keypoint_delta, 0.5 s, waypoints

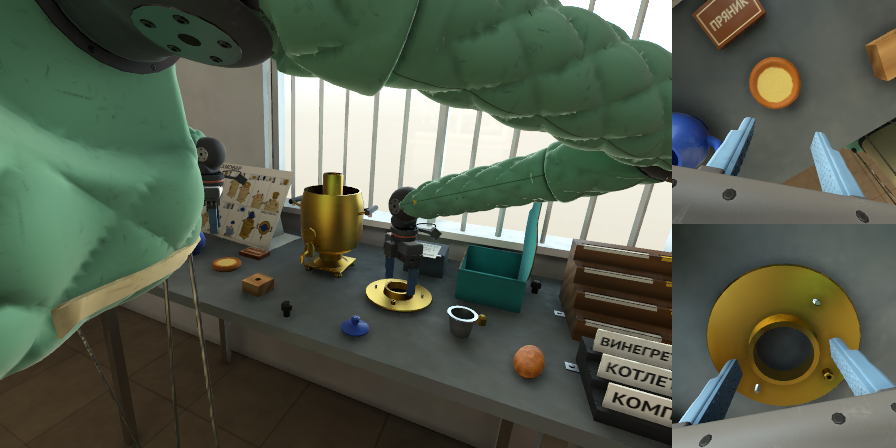R 179 392 805, 0 100 0, 38 0 -92, 92. L -344 296 941, 1 100 -1, 24 -1 -97, 59. Base. Camera 437, 1 28 96, 100 -3 0

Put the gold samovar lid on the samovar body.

R499516499502500502502501502 L500500500 B500500500
